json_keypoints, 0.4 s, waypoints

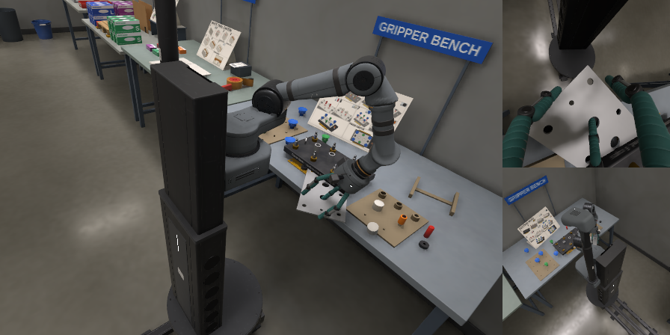R 300 -185 36, -28 41 -87, -50 71 50, 100. Base. Camera -408 -629 748, 53 61 -59, 79 -60 8
{"arm": {"points": [333.3, -234.3, 140.4, 330.0, -227.0, 6.4, 269.6, -142.2, 66.3]}, "base": [0.0, 0.0, 0.000]}

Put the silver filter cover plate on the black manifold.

{"arm": {"points": [318.5, -216.1, 141.1, 314.1, -203.0, 9.7, 257.8, -126.1, 65.8]}, "base": [-0.9, 0.3, 0.000]}
